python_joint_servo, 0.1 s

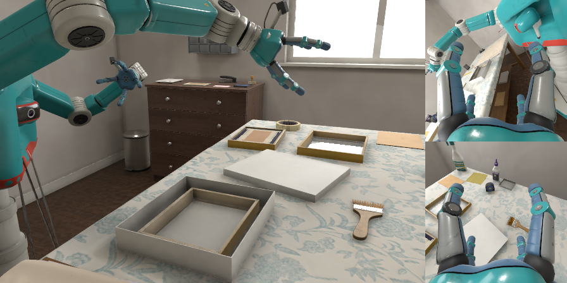R joints 114 58 -109 65 69 -43 -161, 749 -390 304, 85 -25 -46, -51 -59 -62, 126, tips 0 -73 123, 72 0 123, 0 72 123, -72 0 123. L joints 42 38 -3 91 -45 98 -139, 403 197 219, -42 -90 -7, -91 41 10, 126, tips 0 73 123, 73 0 123, 0 -73 123, -73 0 123. Torso joints 390. Camera 284 -1045 361, 34 90 -28, 94 -35 -1
right.servo_j([1.984, 1.018, -1.902, 1.136, 1.201, -0.758, -2.810])
right.gripper.move(0.126)
right.move_thumb(0.000, -0.073, 0.123)
right.move_index(0.072, 0.000, 0.123)
right.move_middle(0.000, 0.072, 0.123)
right.move_ring(-0.072, 0.000, 0.123)
left.servo_j([0.727, 0.665, -0.052, 1.586, -0.779, 1.718, -2.427])
left.gripper.move(0.126)
left.move_thumb(0.000, 0.073, 0.123)
left.move_index(0.073, 0.000, 0.123)
left.move_middle(0.000, -0.073, 0.123)
left.move_ring(-0.073, 0.000, 0.123)
torso.move(0.390)

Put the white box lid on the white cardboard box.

right.servo_j([1.944, 1.041, -1.783, 1.142, 1.162, -0.818, -2.853])
left.servo_j([0.736, 0.652, -0.023, 1.598, -0.789, 1.728, -2.400])
torso.move(0.368)
